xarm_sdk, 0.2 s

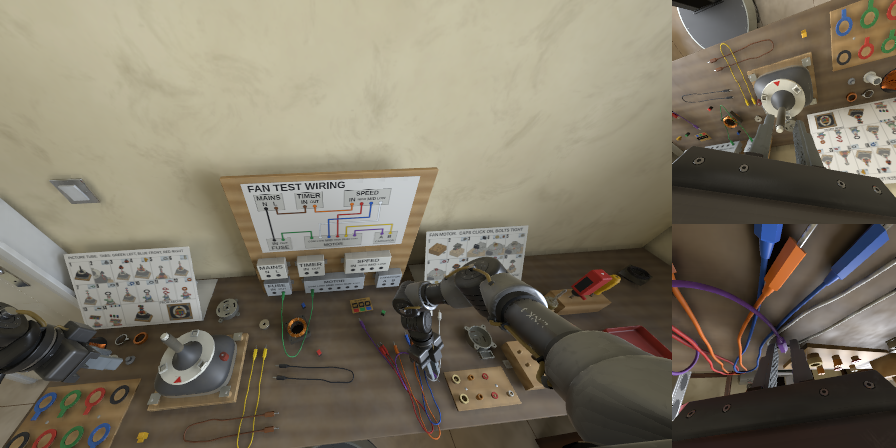R 332 -338 18, -49 -30 -82, 54 -84 -1, 18. L 326 450 352, 17 -10 -98, 47 88 -1, 28. Base. Camera 134 -5 865, 74 -6 -67, -7 -100 0
right.set_servo_cartesian([332.0, -338.5, 17.9, -179.3, 35.1, 32.7])
right.set_gripper_position(137)
left.set_servo_cartesian([326.1, 450.0, 351.9, -179.7, 11.6, 151.7])
left.set_gripper_position(214)
base.move(0.0, 0.0, 0.0)

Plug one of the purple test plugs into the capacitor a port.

right.set_servo_cartesian([333.2, -337.5, 16.8, -179.3, 35.1, 32.7])
left.set_servo_cartesian([326.0, 449.3, 352.2, -179.7, 11.6, 151.7])
base.move(0.1, 0.0, 0.0)
